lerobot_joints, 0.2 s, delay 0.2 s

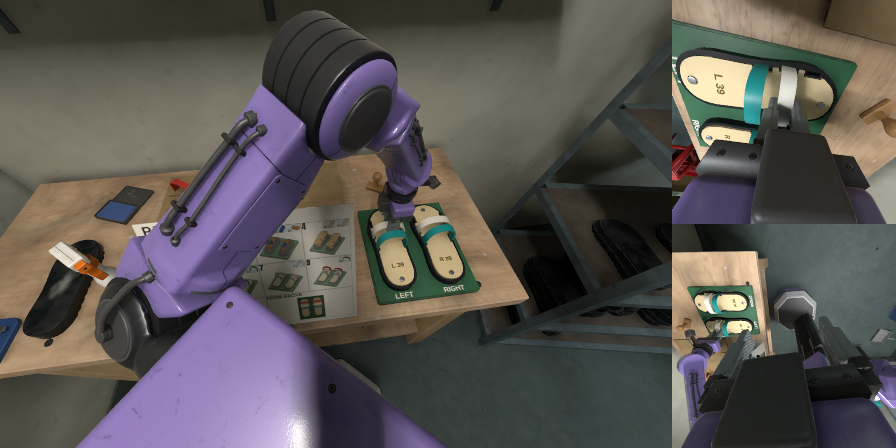R joints 156 50 57 97 80 136 -152, 420 -260 449, 0 0 -100, -62 -78 0, 94. L joints 135 -16 6 95 23 -45 150, 518 134 87, 0 0 -100, 74 67 0, 19. Torso joints 825. Base. Head 34 55. Camera 109 40 650, 47 32 -82, 56 -83 0
{"right_j1.pos": 156.0, "right_j2.pos": 49.5, "right_j3.pos": 57.1, "right_j4.pos": 96.8, "right_j5.pos": 80.1, "right_j6.pos": 136.2, "right_j7.pos": -151.6, "right_grip.pos": 100, "left_j1.pos": 135.4, "left_j2.pos": -15.7, "left_j3.pos": 5.5, "left_j4.pos": 95.4, "left_j5.pos": 23.1, "left_j6.pos": -44.9, "left_j7.pos": 150.2, "left_grip.pos": 20, "t1.pos": 824.7, "forward.pos": 0.0, "left.pos": 0.0, "turn_left.pos": 0.0, "pan.pos": 34.0, "tilt.pos": 55.3}

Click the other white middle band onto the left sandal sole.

{"right_j1.pos": 155.0, "right_j2.pos": 48.5, "right_j3.pos": 57.1, "right_j4.pos": 95.5, "right_j5.pos": 80.3, "right_j6.pos": 135.8, "right_j7.pos": -151.8, "right_grip.pos": 100, "left_j1.pos": 131.6, "left_j2.pos": -15.8, "left_j3.pos": 4.6, "left_j4.pos": 93.3, "left_j5.pos": 22.8, "left_j6.pos": -43.4, "left_j7.pos": 149.3, "left_grip.pos": 0, "t1.pos": 824.1, "forward.pos": 0.0, "left.pos": 0.0, "turn_left.pos": 0.0, "pan.pos": 34.0, "tilt.pos": 55.2}
